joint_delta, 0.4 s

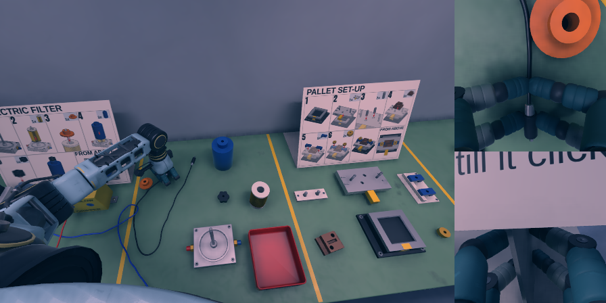R joints -51 11 65 123 150 47 18, 104 -748 308, 7 -100 -2, -85 -5 -52, 0, tips 19 -8 130, 19 4 131, -19 7 131, -19 -5 131. L joints 22 46 -36 83 50 -85 -99, 441 358 -7, -7 3 -100, 45 89 0, 0, tips 19 5 110, 19 -7 110, -19 -12 107, -19 12 107. Torso joints 850. Base. Camera 123 19 663, 59 17 -79, 28 -96 0

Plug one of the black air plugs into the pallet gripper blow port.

R504498500500495497504500t500524485i500476485m500467477r500530478 L439411644495390438436500t500493495i500511492m500506497r500493496 B500500500
